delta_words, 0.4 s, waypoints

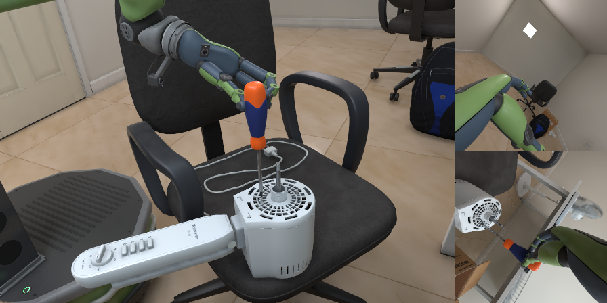R -5 208 499, 29 18 -94, 91 26 33, 21, tips 27 49 144, 23 87 145, 6 83 147. L -294 -27 1281, 96 27 -11, -15 12 -98, 118, tips 15 27 141, 23 -110 144, 6 -110 144. Camera 987, -5 52 86, 100 10 0

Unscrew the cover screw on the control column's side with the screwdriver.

R right 2 down 6 away 12 cw 22 close 15t501536488i500478497m500485496 L down 1 tipaway 0
